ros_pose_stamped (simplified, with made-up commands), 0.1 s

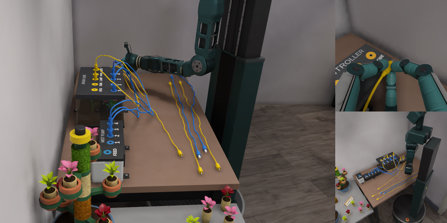R 260 -440 874, 5 -92 -39, -96 6 -27, 9, tips 0 -14 152, 7 4 149, -14 8 152. Base. Camera 954 1228 1529, -46 -77 -45, -88 47 8
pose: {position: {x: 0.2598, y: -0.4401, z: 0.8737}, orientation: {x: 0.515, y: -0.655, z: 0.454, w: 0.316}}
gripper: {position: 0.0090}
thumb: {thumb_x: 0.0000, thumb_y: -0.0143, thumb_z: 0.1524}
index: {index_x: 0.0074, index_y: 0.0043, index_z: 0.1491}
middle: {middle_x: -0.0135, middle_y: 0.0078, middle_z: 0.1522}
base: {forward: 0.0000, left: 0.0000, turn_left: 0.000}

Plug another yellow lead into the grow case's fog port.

pose: {position: {x: 0.2603, y: -0.4394, z: 0.8587}, orientation: {x: 0.508, y: -0.657, z: 0.458, w: 0.317}}
gripper: {position: 0.0000}
thumb: {thumb_x: 0.0000, thumb_y: -0.0103, thumb_z: 0.1509}
index: {index_x: 0.0085, index_y: 0.0053, index_z: 0.1498}
middle: {middle_x: -0.0082, middle_y: 0.0046, middle_z: 0.1499}
